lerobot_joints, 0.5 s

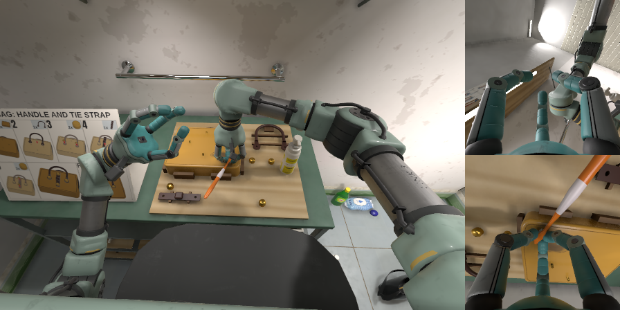R joints 75 6 -84 78 112 -109 37, 510 35 89, -3 3 -100, 36 93 2, 6, tips 0 -16 147, 7 5 144, -7 5 144. L joints 9 20 4 121 150 -67 3, 390 127 363, 15 -83 54, -65 -49 -58, 38, tips 0 27 147, 23 -13 146, -23 -13 146. Torso joints 344. Base. Head 3 51. Camera 101 5 622, 62 3 -78, 4 -100 0
{"right_j1.pos": 75.4, "right_j2.pos": 6.3, "right_j3.pos": -83.9, "right_j4.pos": 78.0, "right_j5.pos": 112.5, "right_j6.pos": -109.3, "right_j7.pos": 36.9, "right_grip.pos": 4, "right_thumb_x.pos": 0.0, "right_thumb_y.pos": -15.8, "right_thumb_z.pos": 146.7, "right_index_x.pos": 6.9, "right_index_y.pos": 5.3, "right_index_z.pos": 144.2, "right_middle_x.pos": -7.1, "right_middle_y.pos": 5.2, "right_middle_z.pos": 144.2, "left_j1.pos": 8.5, "left_j2.pos": 20.3, "left_j3.pos": 4.4, "left_j4.pos": 121.4, "left_j5.pos": 150.5, "left_j6.pos": -66.6, "left_j7.pos": 2.8, "left_grip.pos": 26, "left_thumb_x.pos": 0.0, "left_thumb_y.pos": 27.0, "left_thumb_z.pos": 147.0, "left_index_x.pos": 22.8, "left_index_y.pos": -13.5, "left_index_z.pos": 146.2, "left_middle_x.pos": -23.4, "left_middle_y.pos": -13.3, "left_middle_z.pos": 146.2, "t1.pos": 344.2, "forward.pos": 0.0, "left.pos": 0.0, "turn_left.pos": 0.0, "pan.pos": 2.5, "tilt.pos": 51.3}

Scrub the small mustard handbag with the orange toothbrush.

{"right_j1.pos": 75.7, "right_j2.pos": -0.7, "right_j3.pos": -84.2, "right_j4.pos": 70.0, "right_j5.pos": 112.4, "right_j6.pos": -108.8, "right_j7.pos": 36.3, "right_grip.pos": 0, "right_thumb_x.pos": 0.0, "right_thumb_y.pos": 5.2, "right_thumb_z.pos": 134.8, "right_index_x.pos": 5.1, "right_index_y.pos": -8.4, "right_index_z.pos": 139.5, "right_middle_x.pos": -3.4, "right_middle_y.pos": -7.7, "right_middle_z.pos": 138.8, "left_j1.pos": 8.5, "left_j2.pos": 20.4, "left_j3.pos": 4.4, "left_j4.pos": 121.3, "left_j5.pos": 150.6, "left_j6.pos": -66.7, "left_j7.pos": 2.8, "left_grip.pos": 26, "left_thumb_x.pos": 0.0, "left_thumb_y.pos": 26.8, "left_thumb_z.pos": 146.9, "left_index_x.pos": 23.0, "left_index_y.pos": -13.4, "left_index_z.pos": 146.2, "left_middle_x.pos": -22.7, "left_middle_y.pos": -13.2, "left_middle_z.pos": 146.1, "t1.pos": 344.1, "forward.pos": -0.1, "left.pos": -0.2, "turn_left.pos": 0.0, "pan.pos": 2.5, "tilt.pos": 51.3}
